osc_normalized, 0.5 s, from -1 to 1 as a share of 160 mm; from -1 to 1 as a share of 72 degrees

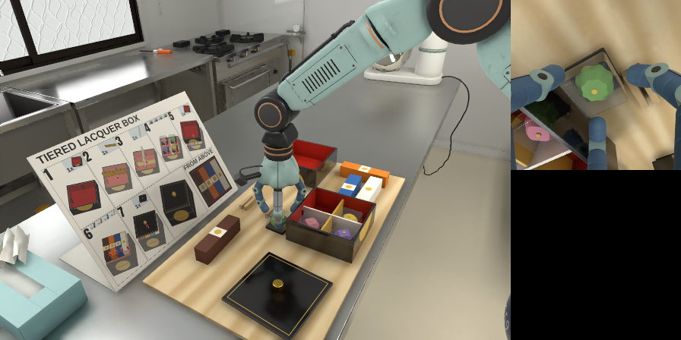R 519 -66 50, 0 0 -100, 25 -97 0, 60, tips 0 -38 146, 33 19 147, -32 20 146. Base. Camera 317 577 553, 32 -80 -50, -94 -35 -4

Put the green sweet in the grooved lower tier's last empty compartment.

[-0.001, 0.000, -0.025, 0.000, 0.000, 0.000, 0.25, 0.000, 0.030, 0.006, -0.040, -0.022, 0.002, 0.023, -0.024, 0.003, 0.000, 0.000, 0.000]
